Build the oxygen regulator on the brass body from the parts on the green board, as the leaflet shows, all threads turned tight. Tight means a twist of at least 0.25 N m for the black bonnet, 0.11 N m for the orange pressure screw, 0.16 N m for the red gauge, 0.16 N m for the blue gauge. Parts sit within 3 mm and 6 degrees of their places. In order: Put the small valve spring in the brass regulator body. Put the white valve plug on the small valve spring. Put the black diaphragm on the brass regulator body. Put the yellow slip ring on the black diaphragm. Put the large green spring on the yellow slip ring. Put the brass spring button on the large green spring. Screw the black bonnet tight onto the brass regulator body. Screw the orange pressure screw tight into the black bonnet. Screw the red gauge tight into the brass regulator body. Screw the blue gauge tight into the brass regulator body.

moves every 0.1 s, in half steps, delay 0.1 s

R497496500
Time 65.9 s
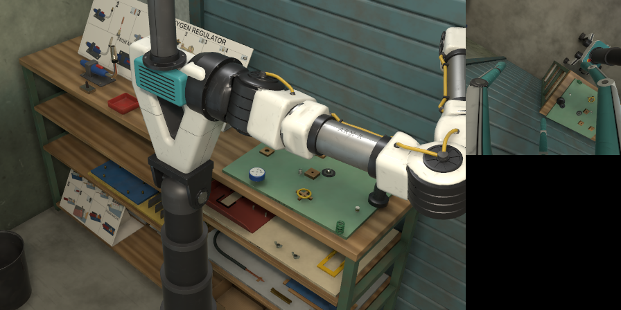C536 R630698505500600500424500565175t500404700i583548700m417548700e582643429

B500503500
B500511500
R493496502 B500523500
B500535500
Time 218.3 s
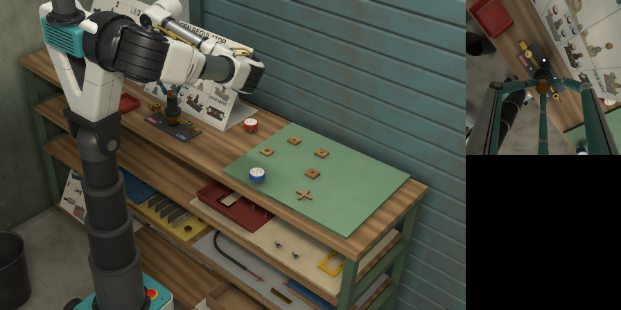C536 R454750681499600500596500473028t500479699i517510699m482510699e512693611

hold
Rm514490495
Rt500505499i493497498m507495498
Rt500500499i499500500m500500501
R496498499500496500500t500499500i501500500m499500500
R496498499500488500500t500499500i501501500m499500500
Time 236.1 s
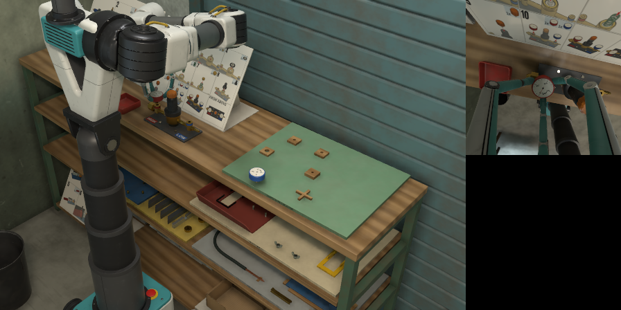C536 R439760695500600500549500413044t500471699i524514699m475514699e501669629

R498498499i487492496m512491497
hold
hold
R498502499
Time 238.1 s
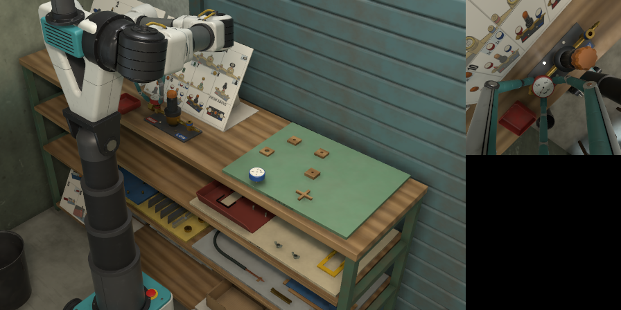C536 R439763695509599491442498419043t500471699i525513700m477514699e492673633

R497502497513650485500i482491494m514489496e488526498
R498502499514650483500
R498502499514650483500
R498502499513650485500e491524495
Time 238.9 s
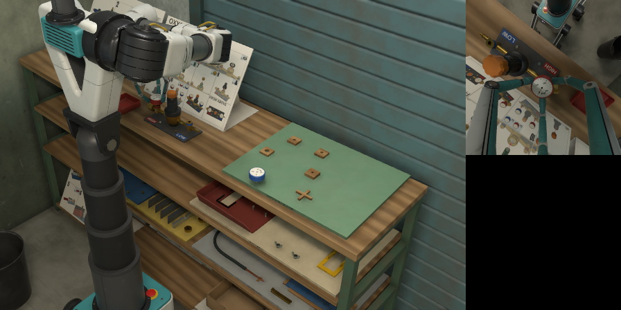C536 R439763695509599491427513567043t500470699i523513698m475512699e490682631

R501502498514650483500t500515496i487492497m517491496
R501502498513650485500e484536491
R501502498513650485500
R501502498513650485500e485524496
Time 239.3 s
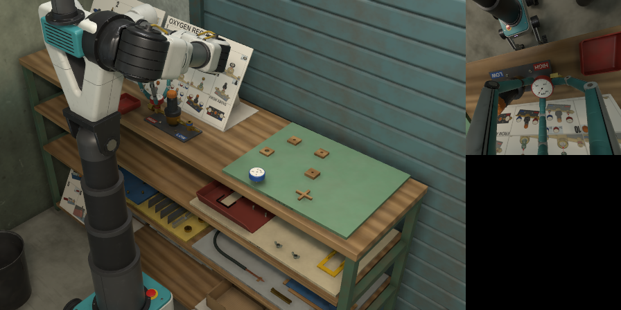C536 R439763695509599491503509600043t500471699i522514698m474513700e489689629

R500502497514650483500i487490497e488514498
R500502497513650482500e494502500
R500502497513650482500e496500502
R500502497514648483500i486489497m518488494
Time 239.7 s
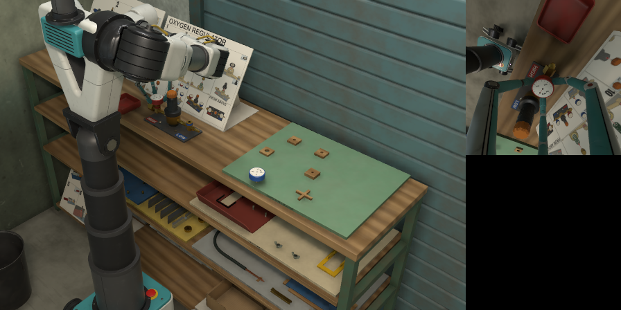C536 R439763695509599491577499564043t500472698i523514698m475514700e487692628

R500502497514648483500
R500502497513642485500e479536488
R500502497509604489500
Rt500512498i483488495m516487494
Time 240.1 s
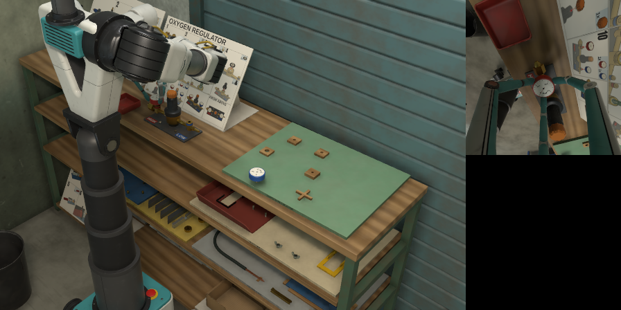C536 R439763695509599491599490488043t500472698i524514699m476515700e486695627

R500504497501524496500
hold
hold
hold
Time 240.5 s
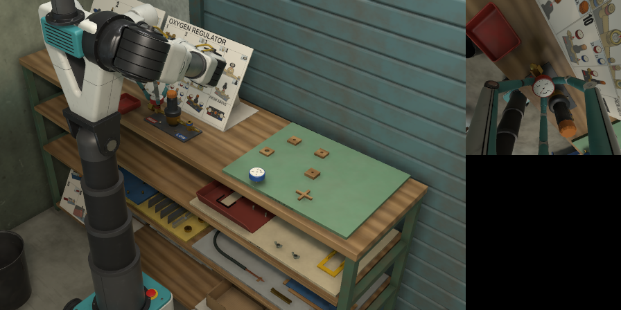C536 R439763695509599491595489472043t500472698i525514699m476515700e485697626

Rt500506499i491495498m508493497
R500504500498498496500t500501500i500500501m500500501
R500504500497492497500t500499500i501500500m499500500
R498502499497478500500t500499500i501501500m499501500
R498500499493442505500t500499500i502501500m498501500
R498498499491404508500t500498500i502501500m498502500
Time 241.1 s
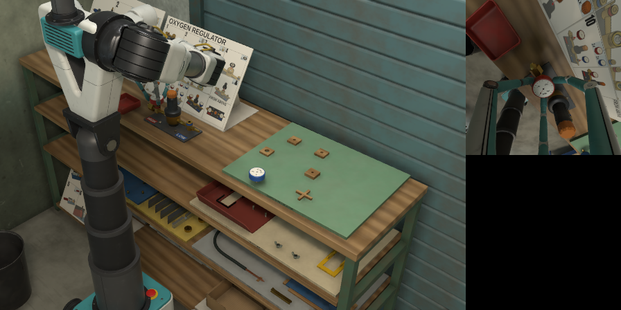C536 R439764695510599490596488476047t500470698i526515700m474515700e484697626

R497496497488376511500t500497500i503501500m498501500e520458514
R496496499487366512500
R498496499486362514500t500499500m497501499
R498498499486360514500t500500501i501501500
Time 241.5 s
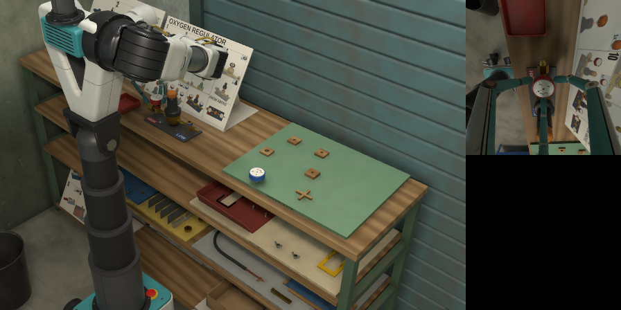C536 R439763695511599491593493536053t500467698i529516700m472517700e487691628

R498498499486360514500e515460513
R498498499486360514500t500499501
R498498499486360514500
R498498499484358513500
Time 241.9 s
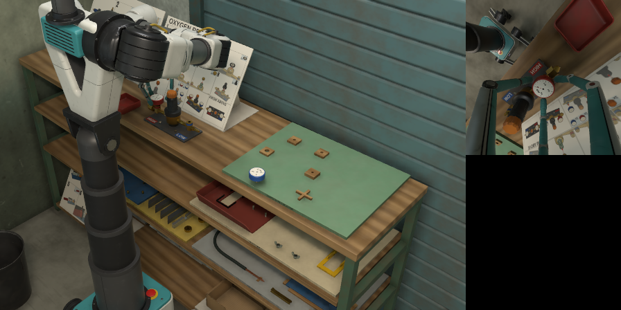C536 R439763695510599491539504592056t500466699i530517700m470518699e490685630

R498498499484358513500
R497498500484358513500e502470510
R497498500484360515500
R498498499486360514500
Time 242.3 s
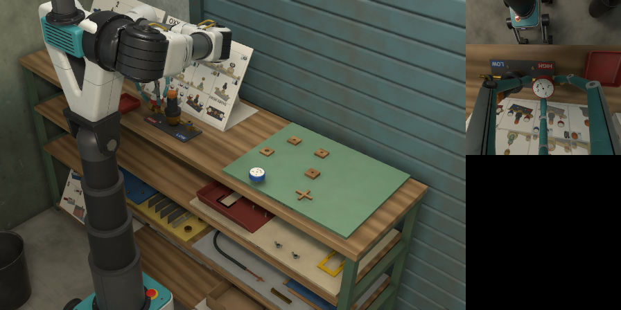C536 R439763695511599491461513591056t500466700i530517700m470518699e491680632

R498498499486360514500e504470508
R498498499486360514500
R497498500486358514500
R496498499486358514500
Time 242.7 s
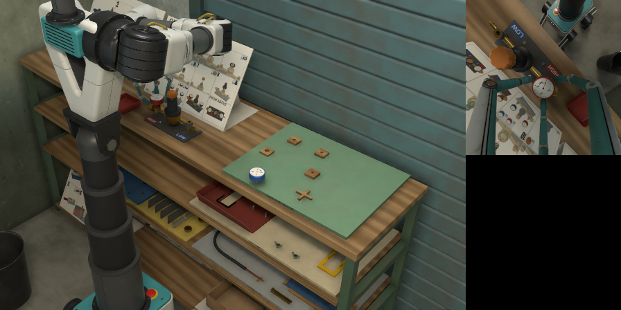C536 R439763695510599491407513534056t500466700i530517700m470518699e491676633

R498498499486358514500
R498498499486360514500e499476507
R498498499486360514500
R497498500487366512500
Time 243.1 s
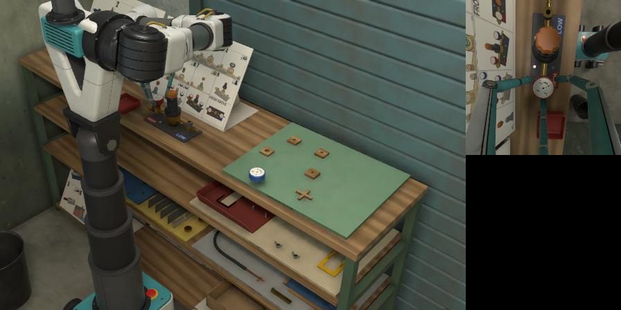C536 R439763694510599490411504455056t500466700i530517700m470518699e491672634

R498498499491404508500
R498498499496446505500
hold
hold
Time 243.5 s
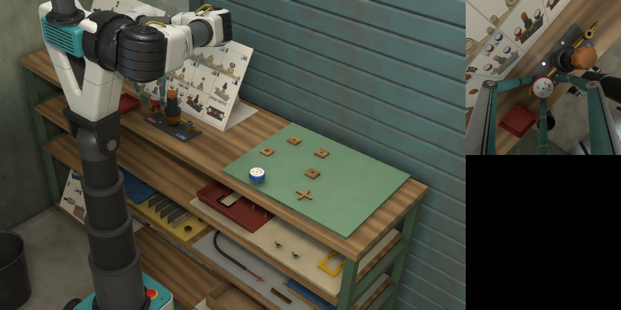C536 R439763695510599490451497413056t500466700i530517700m470518699e491670634

hold
hold
Rt500505500i495497500m504497500
hold
R497498497498502499500t500505500i495497500m504497500
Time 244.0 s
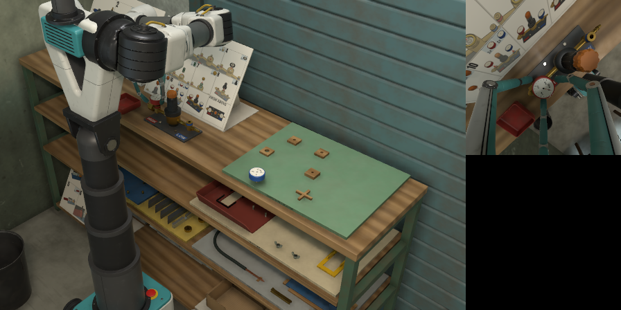C536 R439763695510599491454496411054t500467700i529516700m471517700e492670634

Rt500505500i495497500m504498500
R496498499500506500500t500501500i499500500m501500500
R497498500501516498500t500506498i493496497m507496498
R498498499507554495500t500511496i486493495m513492496
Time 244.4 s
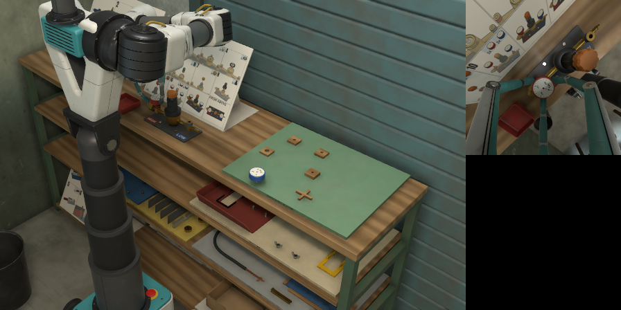C536 R439763695510599490453496412046t500470700i525514700m474515700e491670635

R498498499511594491500t500515496i480490494m517489495e501508498
R497498497513624488500
R497498497514638486500
R497498500514642486500
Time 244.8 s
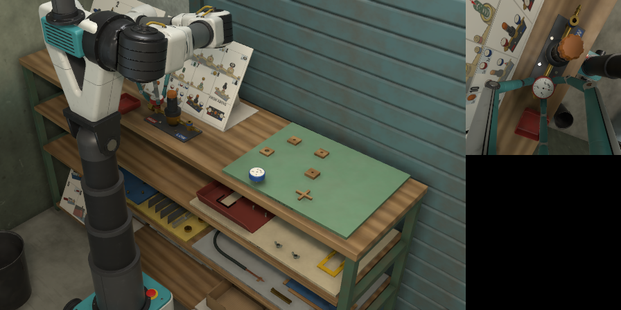C536 R439763695510599490427501432044t500472699i524513699m475515699e492671634

R497498500514644486500i482492495e494522498
R498498499513644485500
R498500499514644483500
R498500499514644483500e494524495
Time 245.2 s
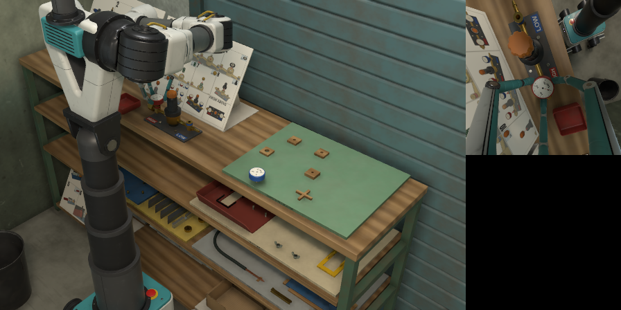C536 R439763694509599490402511516043t500472699i524512699m475515699e491675633

R500500500514644483500
R500500500516644485500i483493496m517488495
R500500500514646483500e495524493
R500500500514646483500
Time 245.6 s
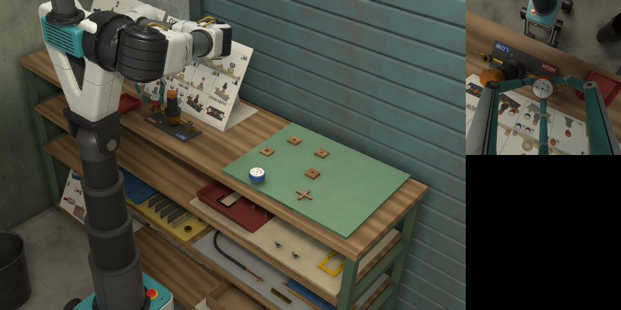C536 R439763694509599490446513583043t500472699i523513698m475515700e491679632

R500500500514646483500
R501500498514644483500
R501500498514644483500e489532491
R500500497514644483500
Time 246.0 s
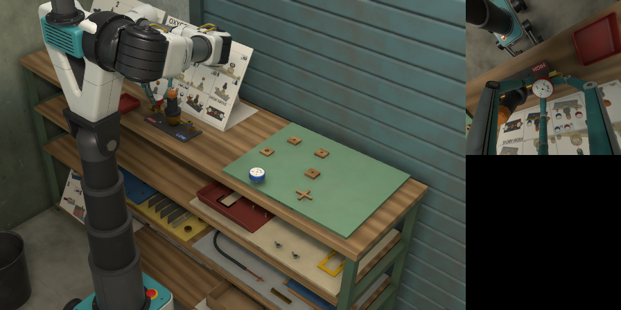C536 R439763695509599491526507596043t500472699i523513698m474514700e490684630

R500500497514644483500
R500502497513644485500e482536490
R500502497513644485500m518487493
R500502497513646485500
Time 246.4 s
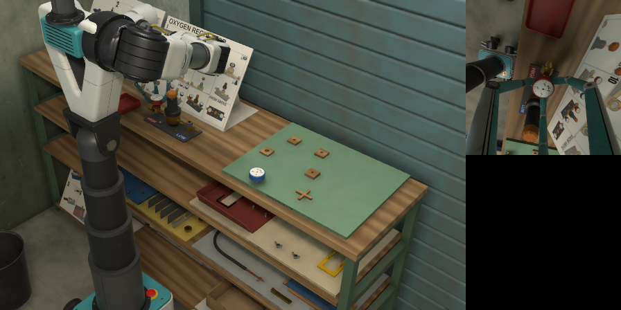C536 R439763695509599491588496547043t500473699i524514699m475515700e488690628

R500502497511638483500
R500502497509600487500t500511497i481491495e480526493
hold
hold
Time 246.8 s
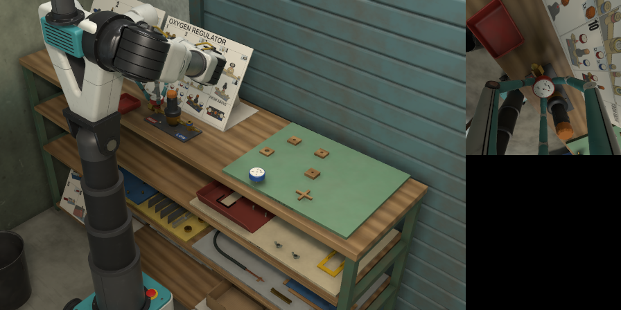C536 R439763695509599491596489473043t500473698i524514699m475515700e485697626

R498502496500506497500
hold
hold
hold
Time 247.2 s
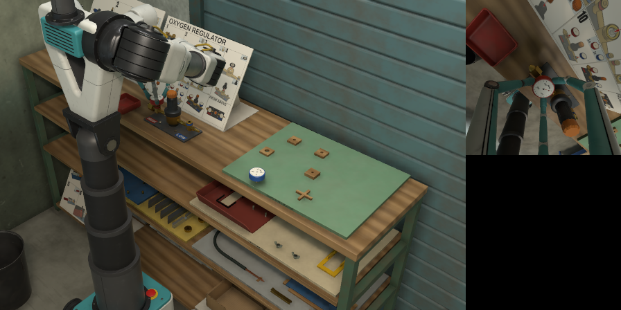C536 R439763695509599491593488464043t500473698i524514700m475515700e485697626

Rt500506499i490496497m509494497
R498500496498496499500t500501500i500500501m500500501
R498500496498490499500t500499500i501500500m499500500
R498500496497476500500t500499500i501501500m499501500
R498500496493440505500t500498500i501501500m498501500
R497500497489400509500t500498500i502501500m497502500
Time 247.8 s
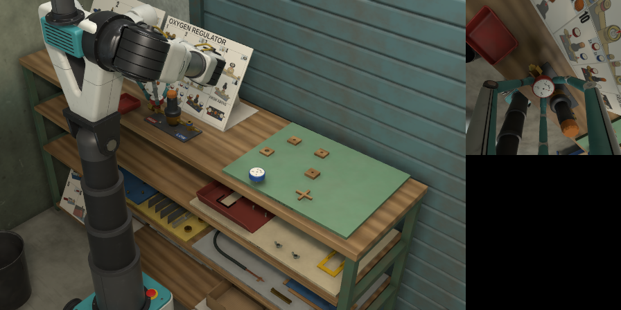C536 R439763695510599491594488468047t500470698i526515700m473515700e485697626

R498498499487372512500t500498500e518458516
R497498500486360514500
R498498499486356514500i502502499
R498498499486356514500t500499501
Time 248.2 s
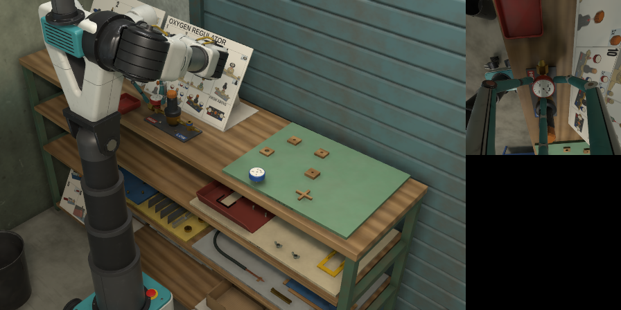C536 R439764695510599491595493531052t500468698i528516700m471517700e487691628

R498498499486356514500i502501500e512462513
R498498499486356514500t500499501
R498498499486354514500
R498498499483354514500t500499501e507464511
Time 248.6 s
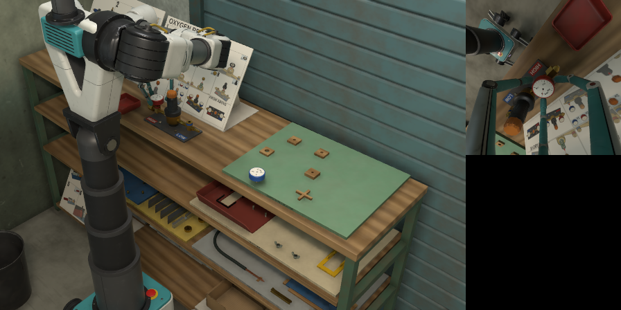C536 R439764695510599491542504591055t500467699i530517700m471517700e489685630

R498498499484354513500
R498498499486356514500
R498498499484356515500
R498498499484356515500e501470511
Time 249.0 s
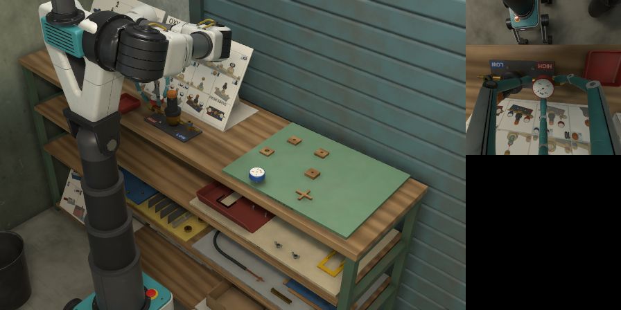C536 R439764695510599491461513591056t500466700i530517700m471517700e491680632

R498498499486354514500
R497498500486354514500
R496498499486354514500
R497498500486356514500e498476509
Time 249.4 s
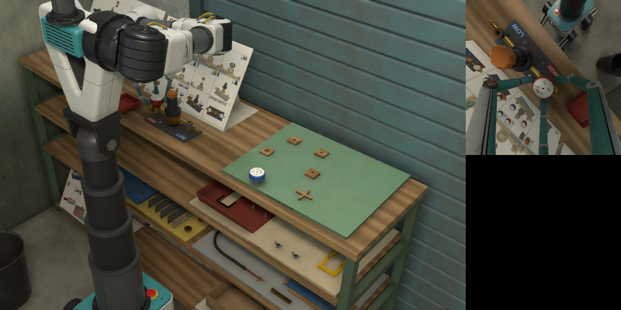C536 R439764695510599490406513532056t500466700i530517700m471517700e491675633

R498498499486356514500
R498498499486354514500
R497498497486354514500
R497498497487362512500
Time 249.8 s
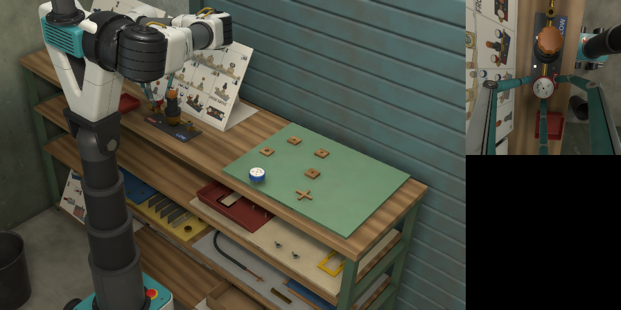C536 R439764695510599490412504452056t500466700i530517700m471517700e491672634

R498498499489400509500e498482506
hold
hold
R497498500500494500500
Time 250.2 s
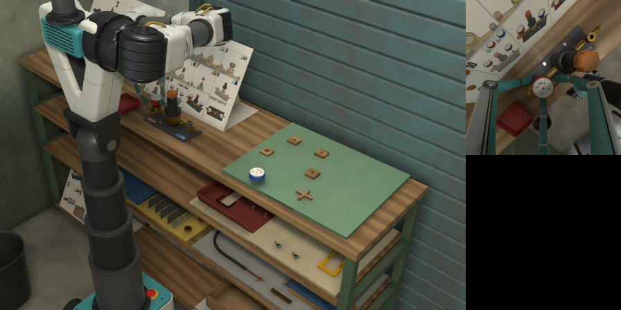C536 R439764694510599490457495410056t500466700i530517700m471517700e491669635

hold
hold
Rt500506500i495498500m505497500
hold
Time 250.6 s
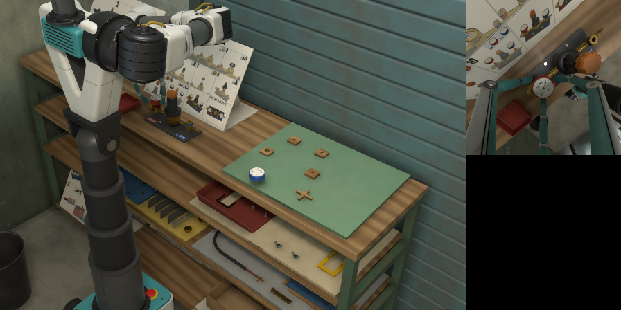C536 R439763695510599490460495409056t500466700i530517700m471517700e491669635

R498498499500502500500t500506500i495497500m505497500
Rt500501500i495497500m501499500
R498498499500506500500t500504499i497498499m504498499
R498500499501516498500t500509497i491495497m511494496
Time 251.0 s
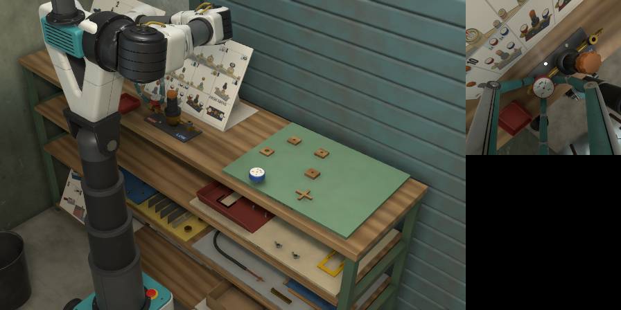C536 R439763695510599490459495409047t500471700i526515700m474515700e491669635

R498500499505554494500t500515496i485491495m517490494
R498498499511594491500t500516496i482490495m518488494
R498498499513626488500i482490495
R500498497514640486500
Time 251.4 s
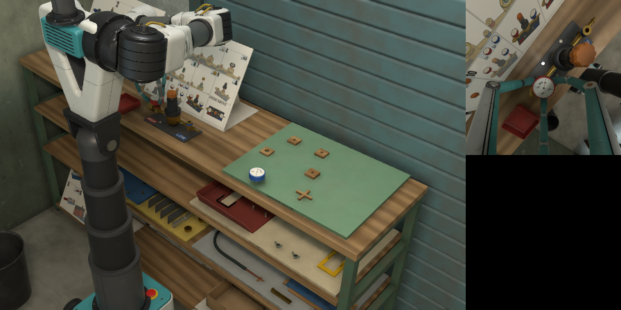C536 R439764695510599490438499422044t500472699i525514699m476515699e491670635

R498498499514644486500i482491495m517487495e498518496
R498498499516646485500
R498498499514646483500
R498498499514646483500
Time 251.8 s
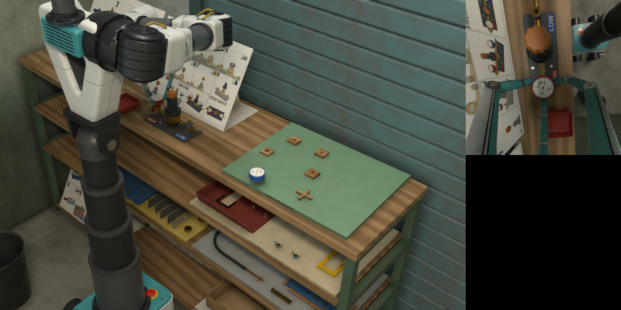C536 R439764695509599490401508491043t500472699i524514699m476515699e492673633

R498500499514646483500e495524493
R498500499516646485500
R500500497516646485500i484493496m517486494
R500500497514646483500e495524493
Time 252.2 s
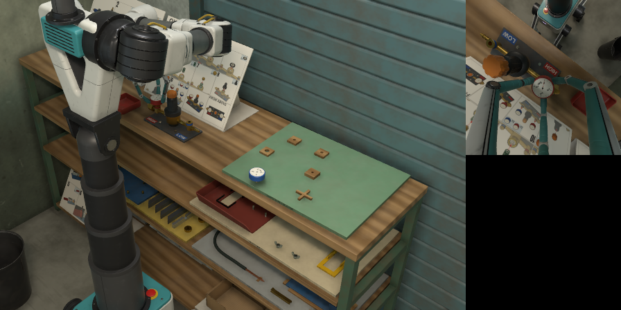C536 R439764695509599490427514567043t500472700i524514698m476515700e491678632

R500500497514648483500
R498498499514648483500
R498498499514648483500
R500500497514646483500e488530492
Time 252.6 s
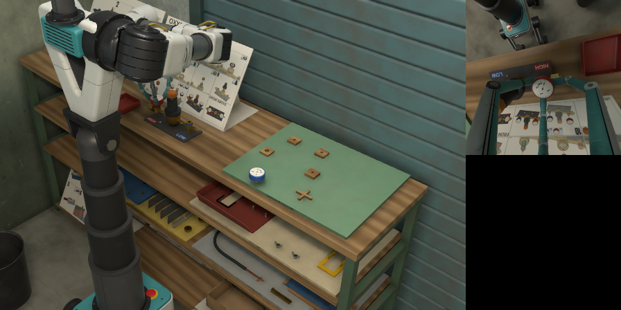C536 R439764695509599490502509600043t500472699i523515698m475514700e491682631

R500500497514646483500i485490497m519487494
R500500497514646483500
R500500497514646483500
R498500499514646483500e479538490
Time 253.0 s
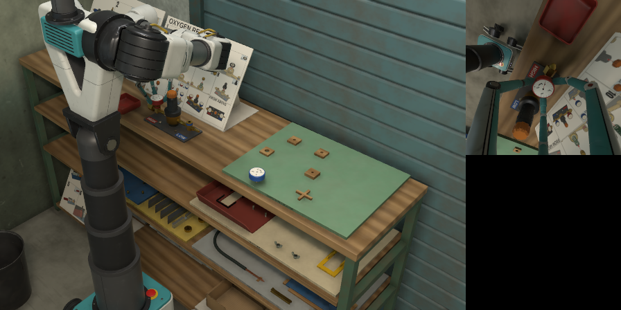C536 R439763695509599491576499565043t500473699i524515699m475515700e489688629

R498502499513646485500i483489495
R500502497513640485500
R501502498508600488500e481524494
R500502497505556491500
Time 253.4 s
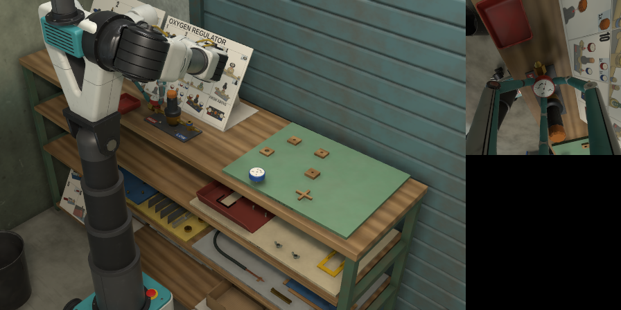C536 R439763695509599491599490489043t500473699i525515699m476515700e486695627

hold
hold
Rt500513497i481490494m517485493
hold
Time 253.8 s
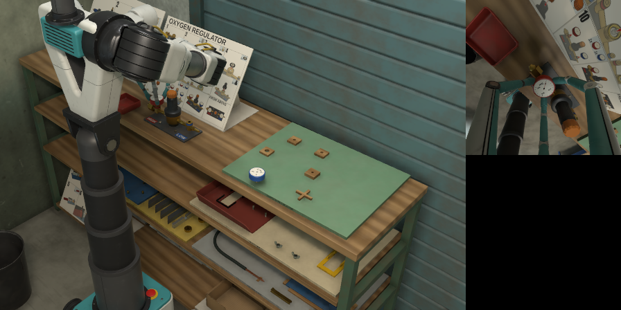C536 R439763695509599491593488465043t500473699i525515699m476515700e485697626

Rt500507499i491495498m508492497
Rt500500501i501500500m500501500
R500502497497494497500t500499500m499501500
R498500499497486500500t500499500i501501500m499501500
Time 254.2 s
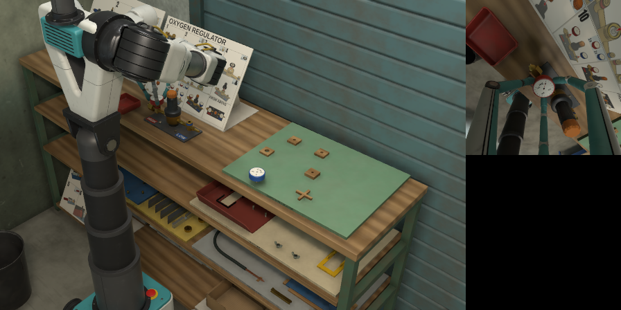C536 R439764695509599491593488464046t500471699i526515700m476516700e485697626

R498498499495460503500t500499499i501501500m498501500
R498498499492418506500t500499500i502501500m497501500
R498498499488382511500t500496500i504502500m495502500e517462514
R498498499487362512500t500496501i502501500
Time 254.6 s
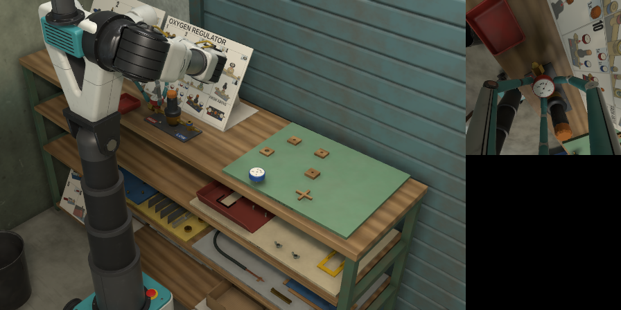C536 R439764694510599490599489492051t500469699i528516700m473517700e486695627

R498498499486356514500m498500500
R498498499484354515500
R498498499484352515500e514458514
R498498499484352515500t500501500
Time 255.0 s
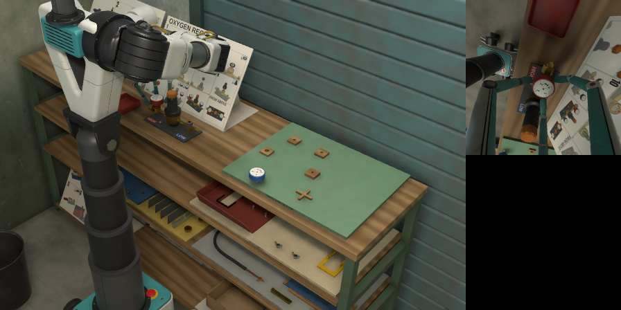C536 R439764694510599491580497560057t500465700i529517700m470518700e488689629

R498498499484352515500
R498498499484352515500
R498498499484352515500e508464509
R497498500486352514500
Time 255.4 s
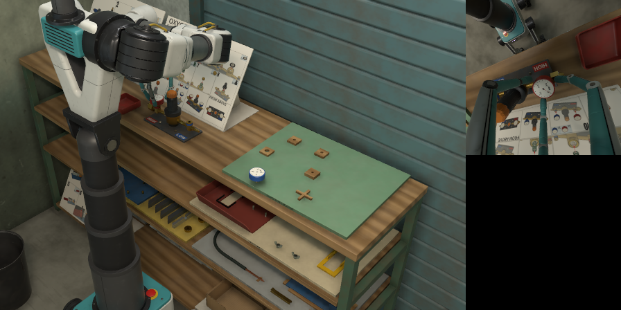C536 R439764694510599490498510599056t500466700i529517700m470518700e490683631

R497498500486352514500
R497498500486352514500
R498498499486350514500
R498498499486350514500e499474510
